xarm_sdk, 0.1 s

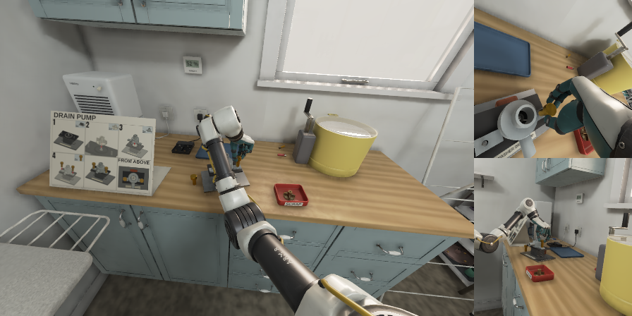R 605 -381 123, 0 1 -100, 39 -92 -1, 20, tips 13 28 124, 24 63 125, 6 63 125, -10 40 58, -21 39 53. Base. Head -32 28. Camera 121 -51 504, 69 -46 -55, -53 -85 5
arm.set_servo_cartesian([605.0, -381.4, 123.2, -179.5, -0.4, 22.9])
arm.set_gripper_position(174)
arm.move_thumb(13.5, 28.3, 124.2)
arm.move_index(24.0, 63.4, 125.1)
arm.move_middle(5.6, 62.6, 124.6)
arm.move_ring(-10.0, 40.1, 58.2)
arm.move_little(-21.1, 39.4, 53.0)
base.move(0.0, 0.0, 0.0)
head.move(-31.9, 28.3)

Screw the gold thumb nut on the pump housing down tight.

arm.set_servo_cartesian([606.0, -381.8, 124.0, -180.1, -0.2, 12.8])
arm.set_gripper_position(170)
arm.move_thumb(12.9, 27.3, 124.2)
arm.move_index(23.4, 65.0, 125.1)
arm.move_middle(5.6, 64.1, 124.7)
arm.move_ring(-9.0, 40.2, 60.4)
arm.move_little(-21.0, 39.4, 54.1)
base.move(-0.1, 0.0, 0.0)
